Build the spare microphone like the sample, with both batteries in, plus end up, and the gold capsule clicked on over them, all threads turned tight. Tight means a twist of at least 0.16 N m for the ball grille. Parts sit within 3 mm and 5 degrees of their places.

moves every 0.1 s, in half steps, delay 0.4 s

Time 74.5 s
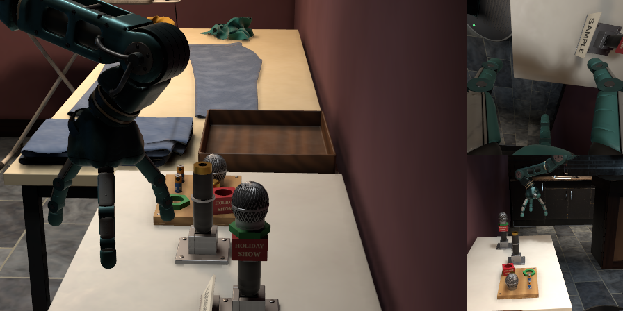C520 R458608480500600500592500461148t500416653i573542653m427542653e419525500

hold
R506500499498490498500t500506500i495497500m505497500
R514498501496472496500t500512500i490494500m510494500
R522494502494448497500t500511500i490494500m510494500
R528490499489428495500t500509500i491495500m509495500
R532484501490416499500t500506500i491495500m509495500
R528476503492410505500t500505500i491495500m509495500
R528464503497406508500t500505500i491495500m509495500
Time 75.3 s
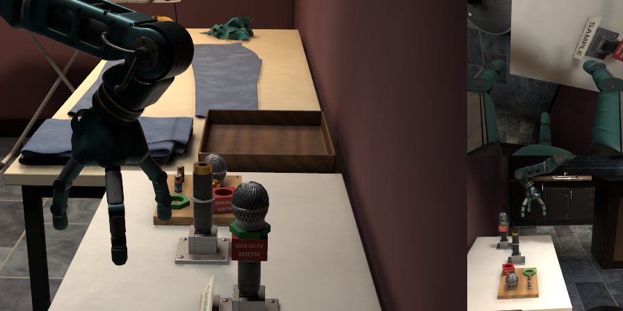C520 R460608480502600498597498474133t500425653i565537653m435537653e420525501

R519458508499404512500t500507500i491495500m509495500
R512452515501404512500t500508500i490494500m510494500
R506448521503404510500t500508500i490494500m510494500
R503446530505404506500t500508500i490494500m510494500
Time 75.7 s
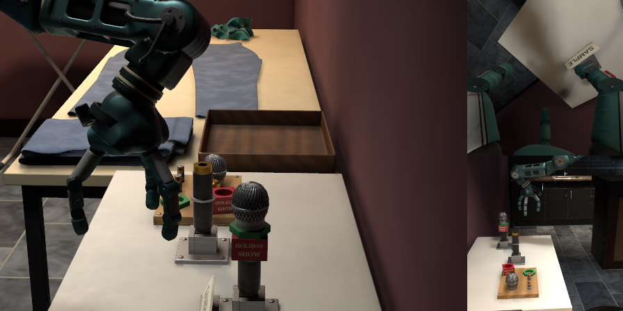C520 R466604480504600495596498528114t500433653i555532653m445532653e420530509

R504448536502404502500t500508500i490494500m510494500
R506454540502404500500t500508500i489494500m511494500
R512460543502404500500t500510500i489494500m511494500
R518466542502408500500t500512500i489493500m511493500
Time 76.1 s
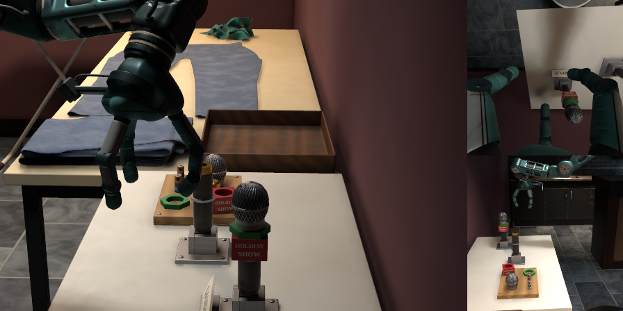C520 R469592484499600497547503588087t500443653i542525653m458525653e415540516

R522474538502416500500t500512500i489493500m511493500
R521482530502432502500t500513499i490494499m510494499
R516486520502452502500t500513499i494497499m506497499
R509492511502472500500t500513500i496498500m504498500
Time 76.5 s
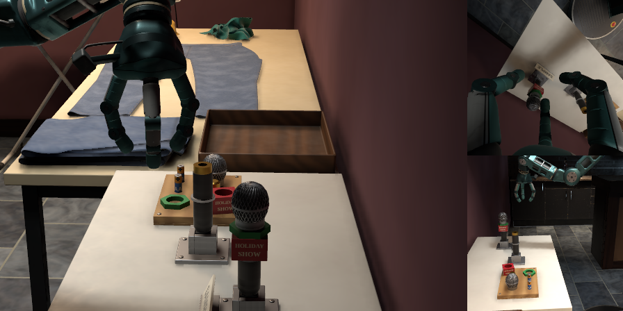C520 R472583493501600498478502598060t500455653i530517653m470517653e408550522

Rt500503500i498499500m502499500
R500500500t500510496i483490492m517490492
Rt500503500i499500500m501500500
Rt500507498i493496497m507496497
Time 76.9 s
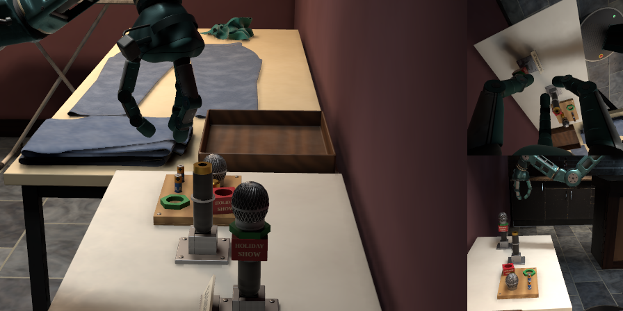C520 R475579498500600500440500580035t500469652i520511652m480511652e406551523

Rt500515493i486492490m514492490
Rt500499501i506503502m494503502
Rt500494504 B500500503
B501500511
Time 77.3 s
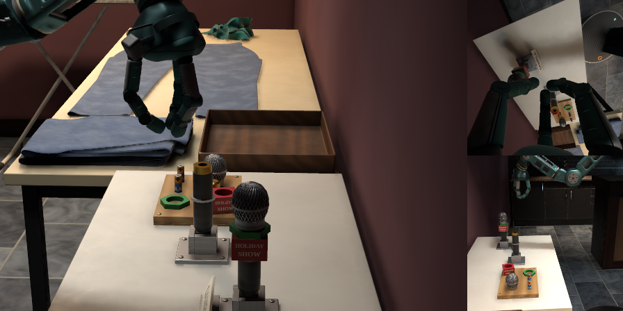C520 R476579499500600500436500577013t500480651i510506649m490506649e406551523

B502500524
R500500502 B503500536
R502500504 B503500546
B504500555
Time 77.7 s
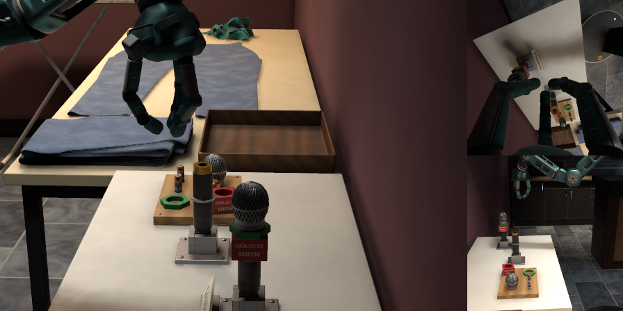C520 R476579499500600500436500577020t500480652i515509651m485509651e406551523

B504500563
R500500502 B505500569
B505500574
B505500578
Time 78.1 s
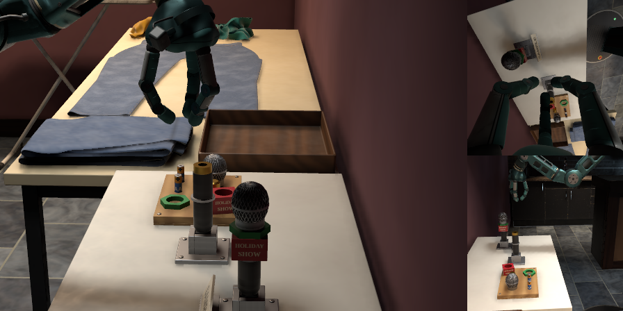C520 R481579516500600501427500569025t500479653i518510652m482510652e409551530

B505501580
B506500579
B506500577
B505500573
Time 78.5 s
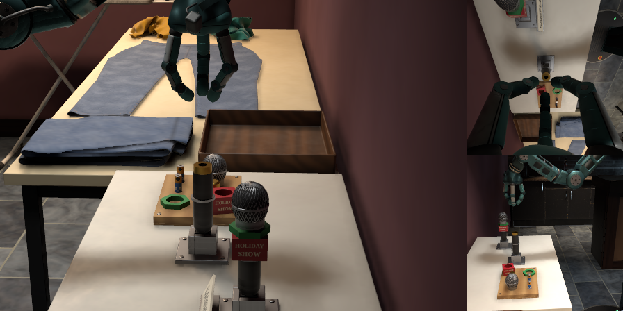C520 R485579547500600500415500552025t500479653i518510652m482510652e411551545

B505500569
B505500561
B504500552
B503500542
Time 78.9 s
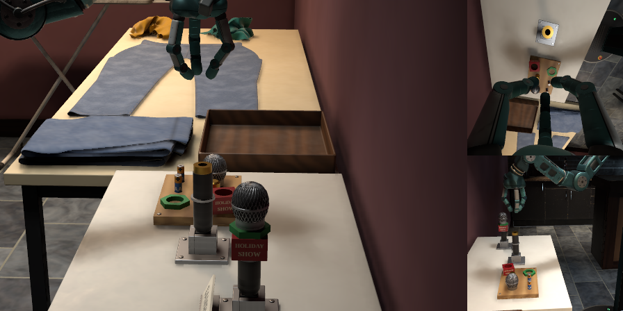C520 R482579578500600500406500533025t500479653i518510652m482510652e410551563

B502500532
R500498496 B501500520
B501500509
R502500496500500500500
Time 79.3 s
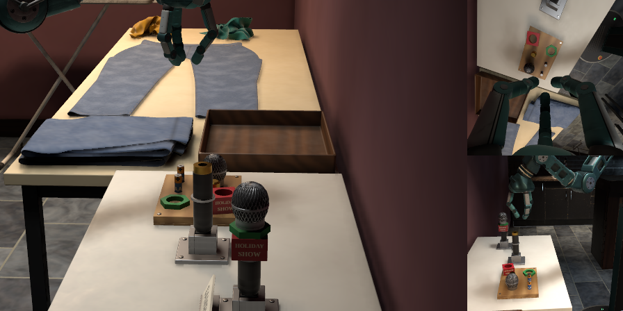C520 R474579607500600500401500514025t500479653i518510652m482510652e407551577

hold
hold
hold
hold
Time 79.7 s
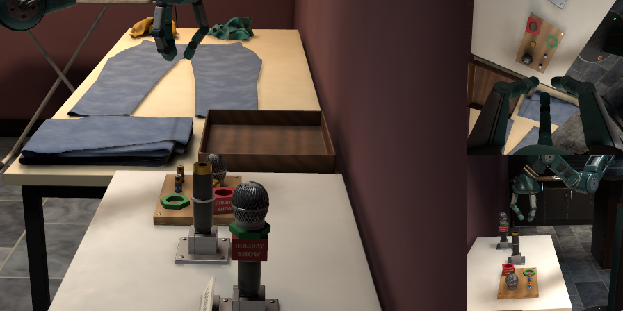C520 R470579614500600500400500509025t500479653i518510652m482510652e405551582

hold
R500506500
R500516500e500516500
R500530500e500532500
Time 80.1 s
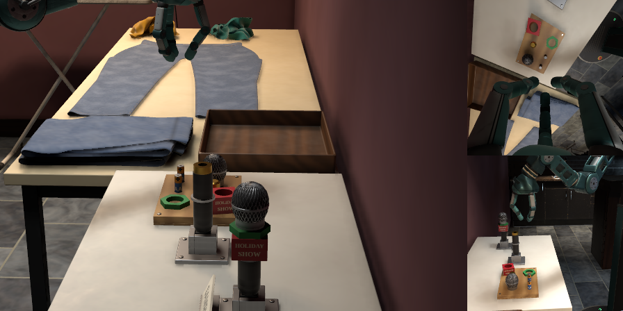C520 R471579614500600500400500509025t500479653i518510652m482510652e405551581

R500540500e500542500
R500546500e498544498
R500550500e498544498
R500548500e498544498
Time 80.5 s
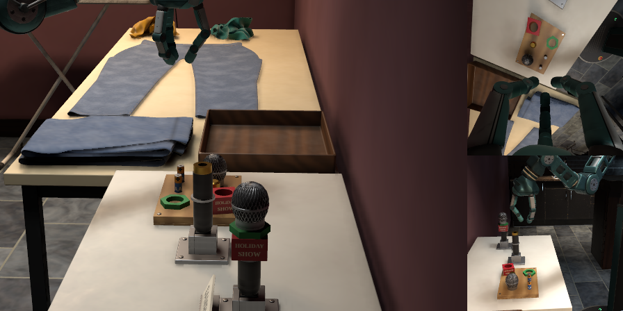C520 R471580614500600500400500509025t500479653i518510652m482510652e405552581

R500546498e500544500
R500542498e500544500
R500542500e500542500
R500542500e500540500
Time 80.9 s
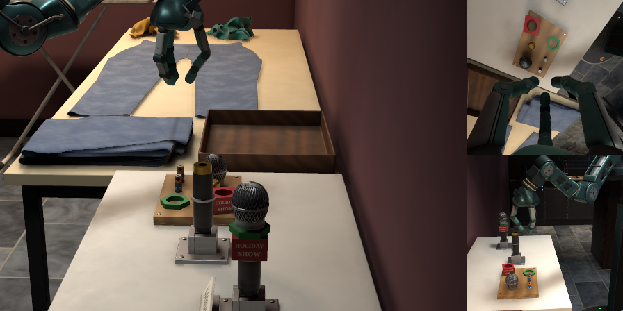C520 R471592614500600500400500509025t500479653i518510652m482510652e404562581

R500540500e500540500
R500538500e500540500
R500538500e500540500
R500538500e500540500
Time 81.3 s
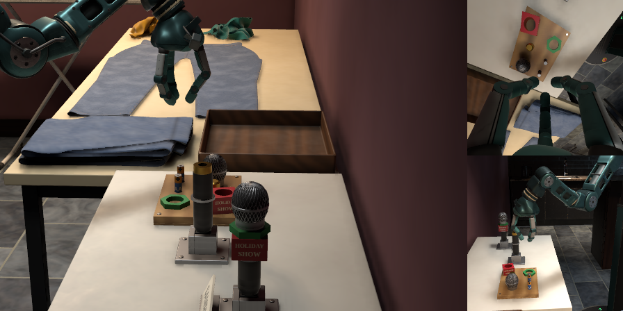C520 R471601614500600500400500509025t500479653i518510652m482510652e404571581

R500538500e500540500
R500540500e500540500
R500540500e500540500
R500538500e500540500
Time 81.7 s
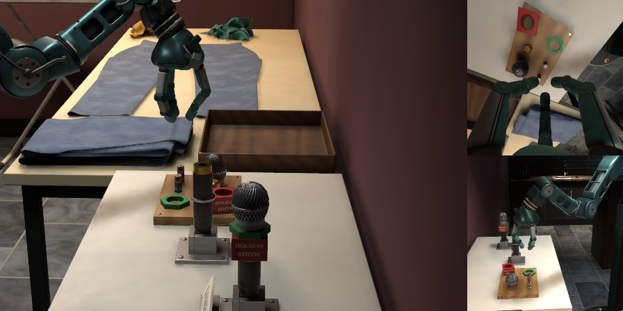C520 R471610614500600500400500509025t500479653i518510652m482510652e404580581

R500530500e502538502
R500518500e504526504
hold
hold
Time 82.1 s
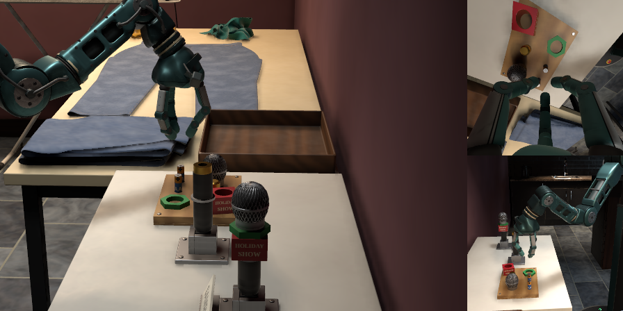C520 R471618614500600500400500509025t500479653i518510652m482510652e404588581

hold
hold
R498516502
R498532502
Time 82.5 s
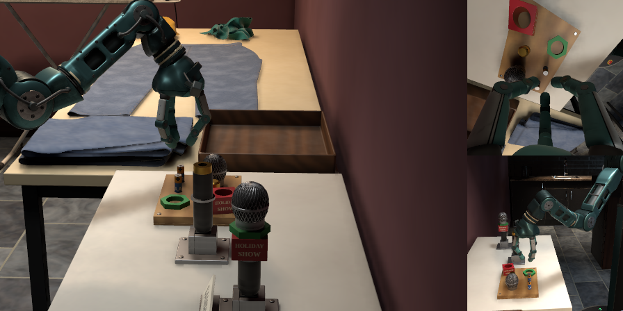C520 R471621614500600500400500509025t500479653i518510652m482510652e405594582

R498546502
R498552504
R498554504
R498552504
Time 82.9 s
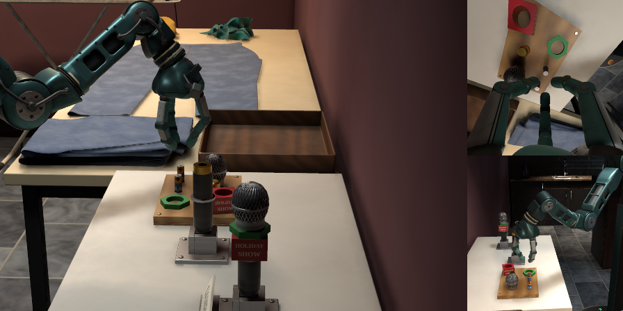C520 R471623614500600500400500509025t500479653i518510652m482510652e405594581

R498546502
R498536500
R500520500
hold
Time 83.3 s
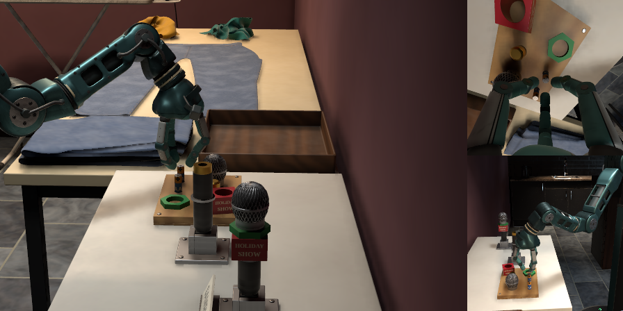C520 R470634615500600500400500509025t500479653i518510652m482510652e402597580

R500500500
hold
Rt500504499i498499500m502499500
Rt500506499i496498500m504498500
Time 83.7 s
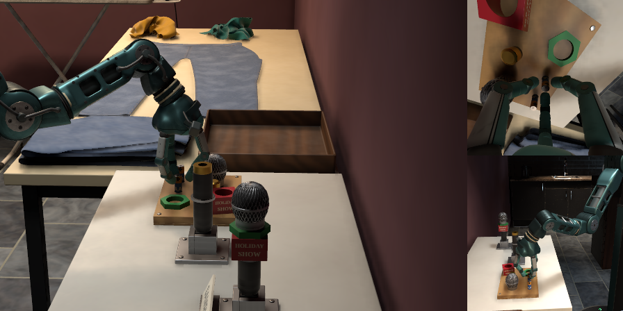C520 R470641615500600500400500509025t500479653i518510652m482510652e400598579

Rt500505500
Rt500504500i496498500m504498500
Rt500504500i496498500m504498500
Rt500504500i496498500m504498500
Rt500501500i499500500m501500500
Rt500504497i494496496m506496496
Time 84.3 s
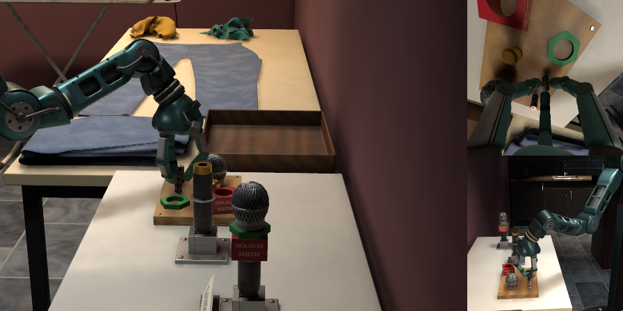C520 R470641615500600500400500509017t500484652i515509652m485509652e400598579

Rt500509495i488493492m512493492
Rt500512494i484491490m516491490
R500496500
R502480496
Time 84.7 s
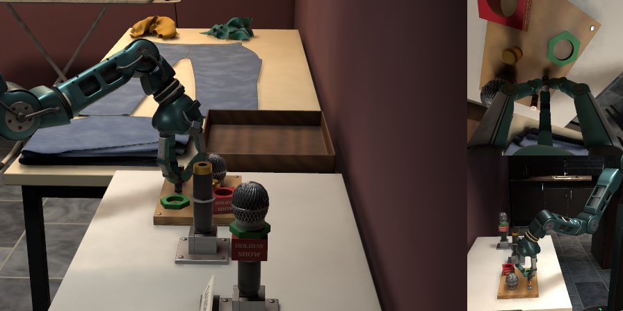C520 R470640615500600500400500509012t500487653i513507653m487507653e400598579

R505458487
R512442457500504500500
R518434424500506500500
R522428405500508500500
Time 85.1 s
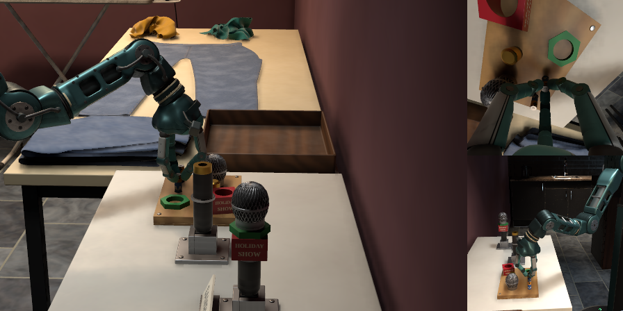C520 R470640615500600500400500509009t500488652i511506651m489507652e400598579

R524426401498508500500
R524426401498508502500
R524426405500508502500
R524426403500508500500
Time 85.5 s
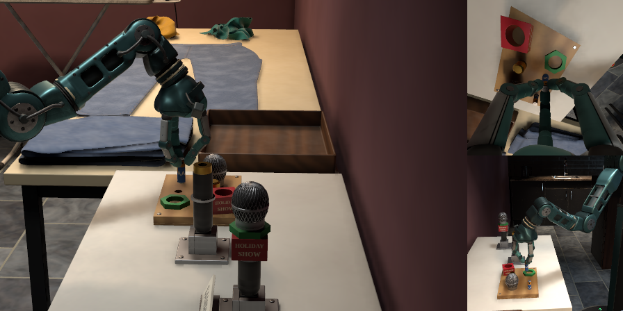C520 R472629606501600500401501511009t500488652i511506651m489507652e403598576

R524428403498508500500
R526436401498510500500
R524448403500510500500
R518474422500510500500
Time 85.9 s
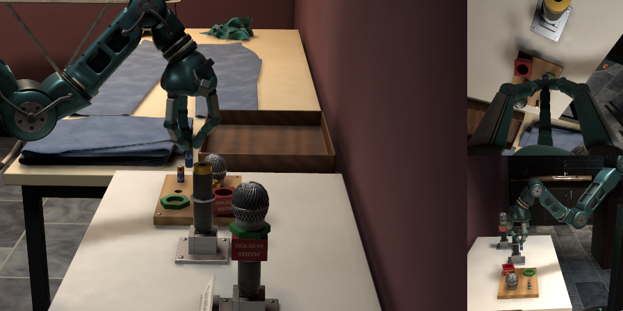C520 R478611583500600501402500518009t500488652i511506651m489507652e410595569

R513500446498508500500
R507508473498506500500
hold
hold
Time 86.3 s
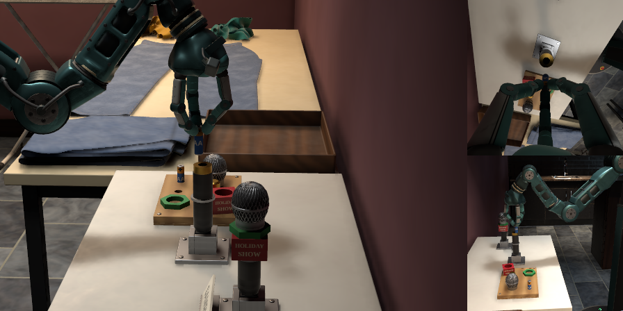C520 R483600564500600500403500524009t500488652i511506651m489507652e419589560

hold
hold
R505504493509500509500
R511508487516500518500
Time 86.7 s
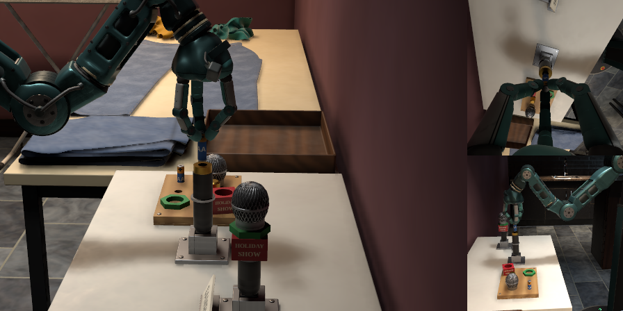C520 R485600557500600500404500528009t500488652i511506651m489507652e421588556

R514508484520500522500
R513508489520500522500
R509506491513500513500
R505502493502500502500
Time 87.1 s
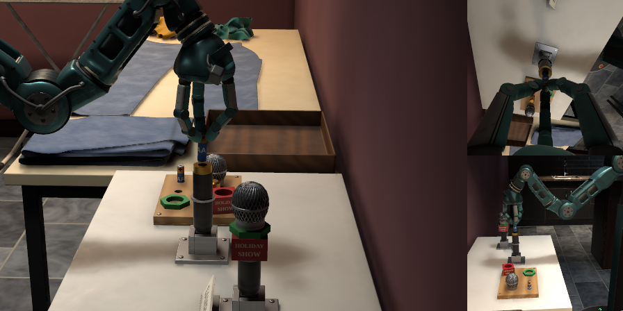C520 R485600556496600504404495528009t500488652i511506651m489507652e421587555

R498500502491500491500
R491502509484500482500
R487506513482500478500
R485510514482500478500
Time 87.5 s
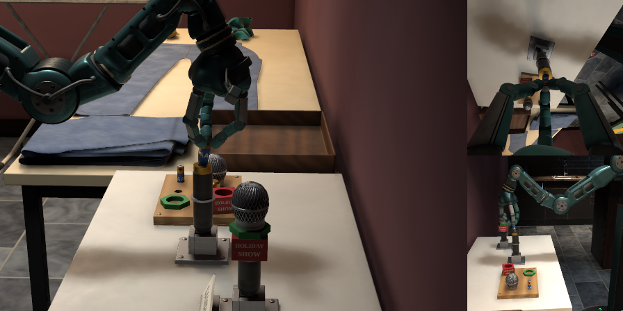C520 R487602554483597515406480526009t500488652i511506651m489507652e427581549

R491522509486500485500
R496534502
R500532500
R500524498
